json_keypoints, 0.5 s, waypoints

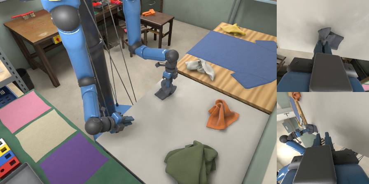R 391 -224 261, 21 80 -56, -14 -54 -83, 17. L 394 170 221, 0 0 -100, -4 -100 0, 11. Base. Camera 780 -615 1047, -44 53 -72, 79 61 -3
{"right": {"points": [365.3, -320.3, 327.4, 393.7, -214.1, 276.1, 388.6, -233.9, 245.5]}, "left": {"points": [393.9, 170.3, 340.7, 393.4, 154.9, 220.7, 394.6, 185.8, 220.8]}, "base": [0.0, 0.0, 0.000]}

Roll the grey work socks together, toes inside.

{"right": {"points": [365.3, -320.4, 327.4, 393.7, -214.1, 276.0, 388.6, -233.9, 245.4]}, "left": {"points": [389.7, 110.4, 334.2, 391.5, 131.1, 215.3, 394.5, 155.6, 222.4]}, "base": [0.0, -0.1, 0.000]}
